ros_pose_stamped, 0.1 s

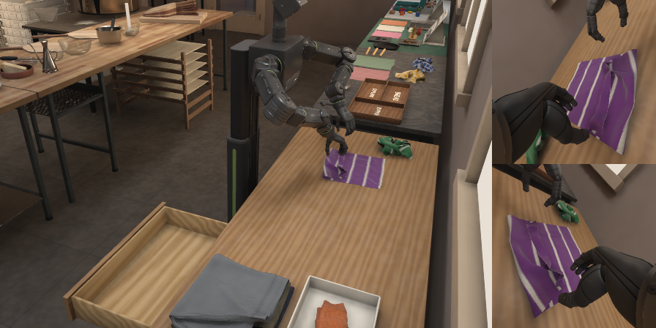R 389 -142 942, 0 0 -100, 77 64 0, 44, tips 13 11 105, 18 67 105, 4 68 105, -11 68 102, -23 70 91. L 373 86 942, 0 0 -100, -86 51 0, 44, tips 13 -11 104, 17 -68 105, 3 -67 105, -10 -68 102, -23 -70 92. Base. Camera 713 -1844 1836, -35 80 -49, 91 41 1
right_pose: {position: {x: 0.3885, y: -0.1423, z: 0.9425}, orientation: {x: -0.426, y: -0.905, z: -0.002, w: 0.000}}
right_gripper: {position: 0.0443}
right_thumb: {thumb_x: 0.0129, thumb_y: 0.0106, thumb_z: 0.1048}
right_index: {index_x: 0.0177, index_y: 0.0673, index_z: 0.1053}
right_middle: {middle_x: 0.0036, middle_y: 0.0676, middle_z: 0.1054}
right_ring: {ring_x: -0.0107, ring_y: 0.0681, ring_z: 0.1022}
right_little: {little_x: -0.0230, little_y: 0.0700, little_z: 0.0915}
left_pose: {position: {x: 0.3726, y: 0.0865, z: 0.9422}, orientation: {x: -0.494, y: 0.869, z: 0.000, w: 0.002}}
left_gripper: {position: 0.0440}
left_thumb: {thumb_x: 0.0128, thumb_y: -0.0111, thumb_z: 0.1043}
left_index: {index_x: 0.0175, index_y: -0.0679, index_z: 0.1050}
left_middle: {middle_x: 0.0034, middle_y: -0.0675, middle_z: 0.1054}
left_ring: {ring_x: -0.0103, ring_y: -0.0681, ring_z: 0.1018}
left_little: {little_x: -0.0230, little_y: -0.0701, little_z: 0.0918}
base: {forward: 0.0000, left: 0.0000, turn_left: 0.000}

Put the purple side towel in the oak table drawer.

right_pose: {position: {x: 0.4141, y: -0.1419, z: 0.9341}, orientation: {x: -0.459, y: -0.888, z: -0.002, w: 0.001}}
right_gripper: {position: 0.0378}
right_thumb: {thumb_x: 0.0129, thumb_y: 0.0146, thumb_z: 0.1048}
right_index: {index_x: 0.0177, index_y: 0.0633, index_z: 0.1053}
right_middle: {middle_x: 0.0036, middle_y: 0.0636, middle_z: 0.1054}
right_ring: {ring_x: -0.0107, ring_y: 0.0641, ring_z: 0.1022}
right_little: {little_x: -0.0230, little_y: 0.0650, little_z: 0.0915}
left_pose: {position: {x: 0.3974, y: 0.0886, z: 0.9329}, orientation: {x: -0.524, y: 0.852, z: 0.000, w: 0.001}}
left_gripper: {position: 0.0376}
left_thumb: {thumb_x: 0.0127, thumb_y: -0.0151, thumb_z: 0.1043}
left_index: {index_x: 0.0175, index_y: -0.0639, index_z: 0.1050}
left_middle: {middle_x: 0.0034, middle_y: -0.0635, middle_z: 0.1054}
left_ring: {ring_x: -0.0104, ring_y: -0.0640, ring_z: 0.1018}
left_little: {little_x: -0.0230, little_y: -0.0666, little_z: 0.0918}
